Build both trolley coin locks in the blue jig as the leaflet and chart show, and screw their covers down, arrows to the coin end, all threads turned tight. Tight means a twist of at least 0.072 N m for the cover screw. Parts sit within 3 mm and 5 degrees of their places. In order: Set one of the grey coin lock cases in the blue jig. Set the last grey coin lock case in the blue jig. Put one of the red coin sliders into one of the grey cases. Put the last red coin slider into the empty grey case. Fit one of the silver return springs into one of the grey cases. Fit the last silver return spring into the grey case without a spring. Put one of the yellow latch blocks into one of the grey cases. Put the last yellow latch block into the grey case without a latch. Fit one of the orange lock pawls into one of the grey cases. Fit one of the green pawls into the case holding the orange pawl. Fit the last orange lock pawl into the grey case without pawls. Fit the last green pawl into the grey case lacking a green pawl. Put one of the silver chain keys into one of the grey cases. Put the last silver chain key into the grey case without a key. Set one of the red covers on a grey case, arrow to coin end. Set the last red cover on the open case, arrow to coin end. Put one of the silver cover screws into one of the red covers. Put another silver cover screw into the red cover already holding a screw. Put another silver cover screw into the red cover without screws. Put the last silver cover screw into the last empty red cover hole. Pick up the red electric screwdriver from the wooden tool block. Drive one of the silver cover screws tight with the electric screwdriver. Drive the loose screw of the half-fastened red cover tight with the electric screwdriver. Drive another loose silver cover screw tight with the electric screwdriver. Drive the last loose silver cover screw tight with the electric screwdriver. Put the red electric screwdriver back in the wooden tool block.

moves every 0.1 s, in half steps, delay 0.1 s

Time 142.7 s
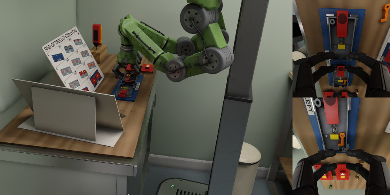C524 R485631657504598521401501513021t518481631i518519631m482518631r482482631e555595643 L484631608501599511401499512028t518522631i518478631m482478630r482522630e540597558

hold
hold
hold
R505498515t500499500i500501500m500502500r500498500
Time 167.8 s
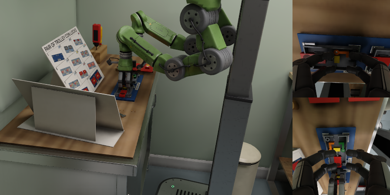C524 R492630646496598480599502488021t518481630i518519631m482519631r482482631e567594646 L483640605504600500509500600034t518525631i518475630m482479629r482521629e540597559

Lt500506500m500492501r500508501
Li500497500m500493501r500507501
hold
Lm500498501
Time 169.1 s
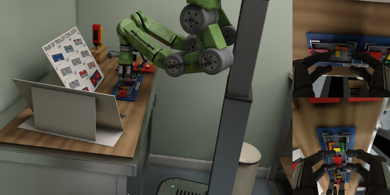C524 R492630646496598480599502488021t518481630i518519631m482519631r482482631e567594646 L483631605503600500509500600045t518531631i518470631m482470631r482529630e539592560

hold
hold
R485500505500508500500t500499500i500501500m500501500r500498500 L496498493500494500500
R466502512500516500500 L490498486500486500500
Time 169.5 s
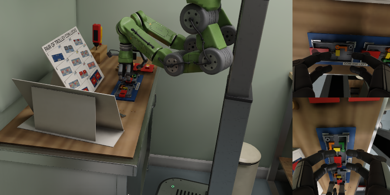C524 R492630646496598480599502488021t518481630i518519631m482519631r482482631e566594646 L483631605504600500509500600045t518531631i518470631m482470631r482529630e538592560

R444506521502526499500 L479496477500476500500
R427506528502534499500i500501500 L471494471498470501500
R412506534501540502500e428506517 L468494468498464501500e492494500
R407506538501542504500e460500512 L467494466498464501500e485500498
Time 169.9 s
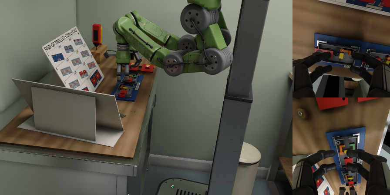C524 R482631650494598481596501472023t518480630i518520631m482519631r482480631e557595648 L479630601504600500494500600045t518531631i518470631m482470631r482529630e537592559

R407506538501544504500 L466492464498462501500
R405506539499544502500 L466490462498462501500
R404506541499544504500 L468492462498462501500
R406508541499544504500 L468494462498464501500
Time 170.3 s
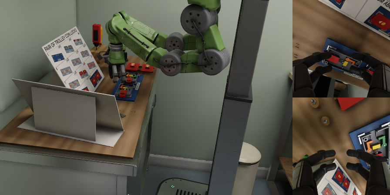C524 R462633658488598484583501445024t518480630i518520631m482520631r482480631e542594652 L472629594504600500468501595045t518531631i518470631m482470631r482529630e534591559

R406506541497546505500 L470494461499464502500
R406504541498546507500 L472492460499462502500
R407504532497550509500 L474492462498462501500
R406502520497554511500 L473492460498462501500
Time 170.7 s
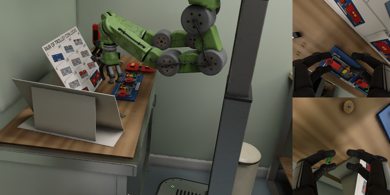C524 R442635666482597487562501422024t518480630i518520631m482520631r482480631e527591656 L465628586503600500445501583045t518531631i518470631m482470631r482529630e531591558

R412500497496560514500 L475492459498464501500
R420498478495564518500 L477492459499464502500
R438496473493554519500 L480492460499462502500
R458494477494540516500 L481492458498462501500
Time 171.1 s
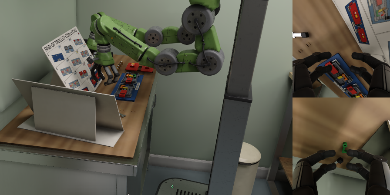C524 R421635666469595495521501402024t518480630i518520631m482520631r482480631e516588655 L459626577502600500422502563045t518531631i518470631m482470631r482529630e527590556

R480496487497522509500 L481490458498462501500
R494498495 L482490460499462502500
L482492460499464502500
L482492460498464501500
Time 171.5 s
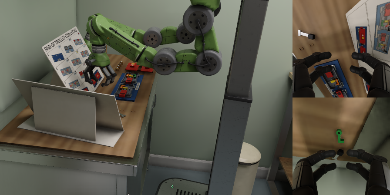C524 R417634664463593497508500400024t518480630i518520631m482520631r482480631e515589654 L455625570502600500410502543045t518531631i518470631m482470631r482529630e525589554

L483492457498462501500
L483492457499462502500
L483492457501462502500
L483490457501464502500
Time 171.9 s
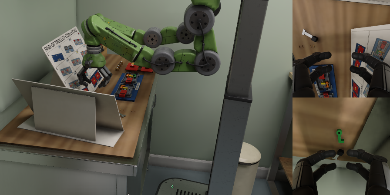C524 R417635664463593497508500400024t518480630i518520631m482520631r482480631e516589654 L451624560501600500401501514045t518531631i518470631m482470631r482529630e522588552

L483490457498462501500
L485492456498462501500
L486492458499462502500
L486492458501464502500
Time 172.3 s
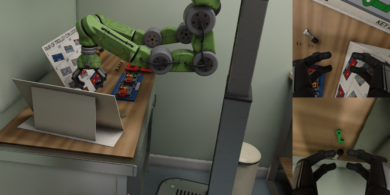C524 R417635664463593497508500400024t518480630i518520631m482520631r482480631e516589654 L447622551501600500401501488045t518531631i518470631m482470631r482529630e518587549

L484490459500464500500
L487490462498468501500
L489494470499474502500
L494496479501482502500
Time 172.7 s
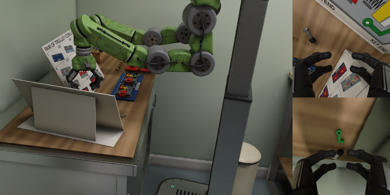C524 R417634664463593497508500400024t518480630i518520631m482520631r482480631e516589654 L444621544501600500406501466045t518531631i518470631m482470631r482529630e516585547

L499496488500490500500
hold
hold
hold
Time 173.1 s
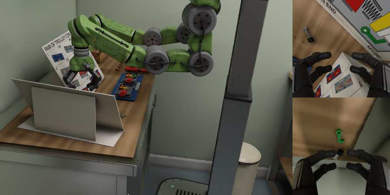C524 R417635664463593497508500400024t518480630i518520631m482520631r482480631e516589654 L443620541501600500409501458045t518531631i518470631m482470631r482529630e515585546

hold
L502498501
R502498501 L503498503
hold
hold
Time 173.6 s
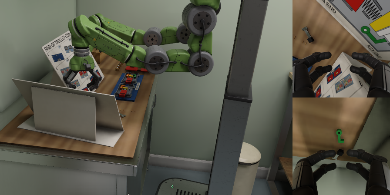C524 R417634664463593497508500400024t518480630i518520631m482520631r482480631e516589654 L443620541501600500409501458045t518531631i518470631m482470631r482529630e515585546

hold
R504512501
R506526500
R508536500
R506532500
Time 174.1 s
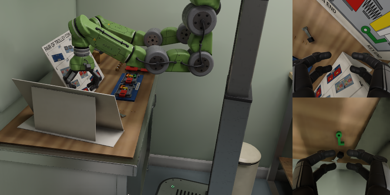C524 R417639664463593497508500400024t518480630i518520631m482520631r482480631e516591654 L443620541501600500409501458045t518531631i518470631m482470631r482529630e515585546

R504526501
R502520501
hold
hold
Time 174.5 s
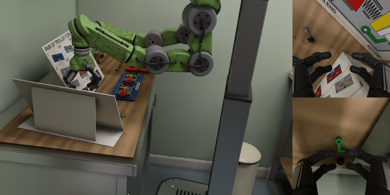C524 R417644664463593497508500400024t518480630i518520631m482520631r482480631e517592654 L443620541501600500409501458045t518531631i518470631m482470631r482529630e515585546

hold
R504498499t500505500i500495500m500495500r500505500
hold
Ri500495500m500495500r500505500
Rt500503500i500495500m500495500r500505500
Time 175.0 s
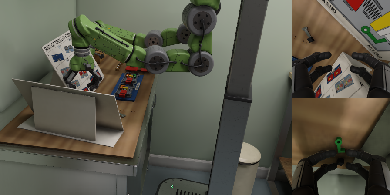C524 R418643664463593497508500400017t518484630i518517631m482517631r482483631e517592654 L443620541501600500409501458045t518531631i518470631m482470631r482529630e515585546

Ri500495500m500495500r500505500
Rt500503500i500495500m500495500r500505500
Rt500498500i500500499m500494500r500505500
Rm500494500r500505500
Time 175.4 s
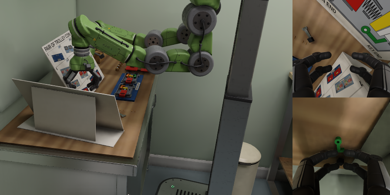C524 R418643664463593497508500400011t518486631i518513631m482510631r482489631e517592654 L443620541501600500409501458045t518531631i518470631m482470631r482529630e515585546

Ri500500499m500494499r500505499
Rt500501500i500499500m500499499r500501499
Rt500504499i500496499m500497498r500503498
Rt500504500i500498501m500498500r500503500
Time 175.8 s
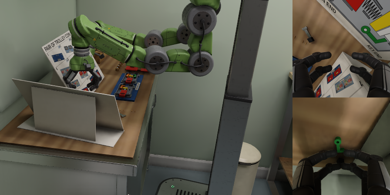C524 R417643664463593497508500400012t518485631i518513630m482506631r482492631e517592654 L443620541501600500409501458045t518531631i518470631m482470631r482529630e515585546

Rt500502500i500499500m500499500r500501500
Rt500503499i500496498m500496498r500504498
Rt500505497i500492495m500493495r500507495
R502498499i500491495m500492495
R502488499t500507496i500490494m500491495r500509495
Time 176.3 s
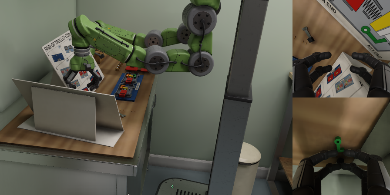C524 R418643664463593497508500400011t518486631i518513631m482505630r482493630e517592654 L443620541501600500409501458045t518531631i518470631m482470631r482529630e515585546

R504474501
R510458505500506500500
R520446513498516499500
R537434525496534493500
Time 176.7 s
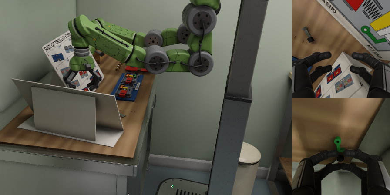C524 R419638664463593498505500400011t518486631i518513631m482505630r482493630e518591654 L443620541501600500409501458045t518531631i518470631m482470631r482529630e515585546

R553430537494550487500
R565432537494562485500
R575442528496564487500
R582464496499562488500
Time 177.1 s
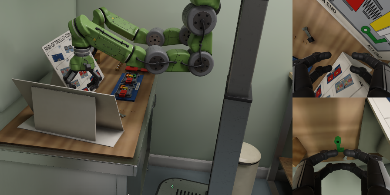C524 R429624671471595506470497405011t518486631i518513631m482505630r482493630e521589654 L443620541501600500409501458045t518531631i518470631m482470631r482529630e515585546

R583488465499558490500
R583506442501556489500
R580514432502554491500
R575518428504552493500
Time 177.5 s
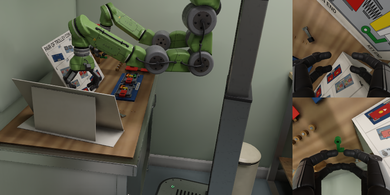C524 R446622664481597516435499424011t518486631i518513631m482505630r482493630e530594647 L443620541501600500409501458045t518531631i518470631m482470631r482529630e515585546

R571518425505548494500
R568516421503546497500
R568518419504546499500e542500465
R566516420506546500500
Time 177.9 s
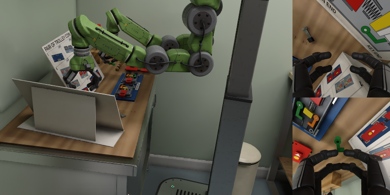C524 R460626649489597523413502450011t518486631i518513631m482505630r482493630e539596639 L443620541501600500409501458045t518531631i518470631m482470631r482529630e514585546

R565516418506544500500
R565518418506544500500
R563516419507544502500
R564516420509544502500
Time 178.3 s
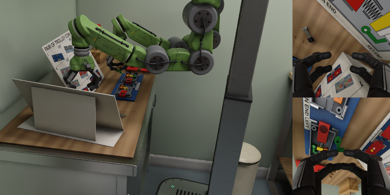C524 R472628635495595530403503476011t518486631i518513631m482505630r482493630e545596634 L443620541501600500409501458045t518531631i518470631m482470631r482529630e515585546

R564516420509542503500
R557518431507536504500
R546520443505528503500
R531522464502518501500
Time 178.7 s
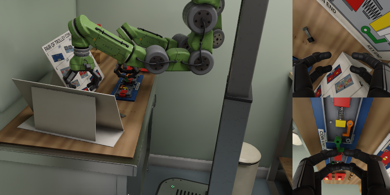C524 R486632618503593537400500507011t518486631i518513631m482505630r482494630e552589629 L443620541501600500409501458045t518531631i518470631m482470631r482529630e514585546

R517520480
R508514493500504500500
hold
hold
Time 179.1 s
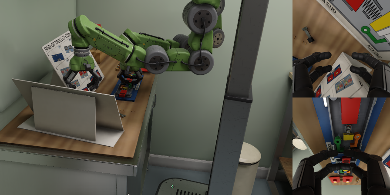C524 R489636613504593538401500513011t518486631i518513631m482505630r482494630e552590628 L443620541501600500409501458045t518531631i518470631m482470631r482529630e514585546

hold
R502502499498500499500
R500508500497500497500
R500508500
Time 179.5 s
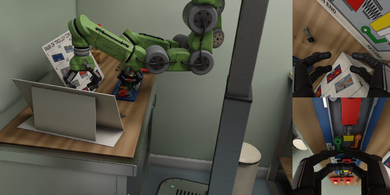C524 R489637613506593537401501513011t518486631i518513631m482505630r482494630e551591628 L443620541501600500409501458045t518531631i518470631m482470631r482529630e514585546

R501506502
R502506501
R502506501
R502504499
